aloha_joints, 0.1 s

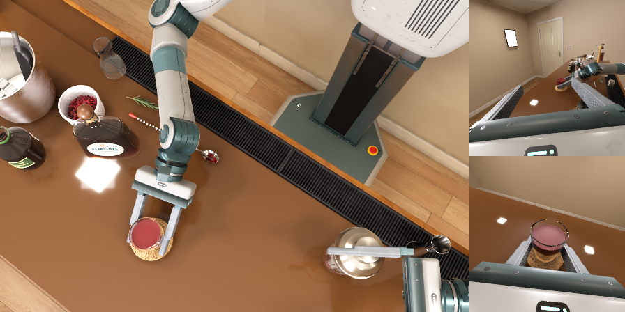R joints 48 37 -54 95 -158 50 42, 829 -202 31, 84 21 -50, 24 -97 0, 67. L joints 37 36 -16 105 -89 54 -29, 708 163 239, 51 -85 -14, -85 -52 5, 128. Torso joints 885. Camera 810 15 961, -27 -18 -95, -57 82 1
[0.650, 0.637, -0.276, 1.827, -1.548, 0.934, -0.502, 1.00, 0.845, 0.640, -0.946, 1.660, -2.760, 0.864, 0.737, 0.53, 0.885]

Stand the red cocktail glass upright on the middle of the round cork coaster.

[0.650, 0.637, -0.276, 1.827, -1.548, 0.934, -0.502, 1.00, 0.839, 0.638, -0.945, 1.656, -2.766, 0.858, 0.738, 0.45, 0.885]
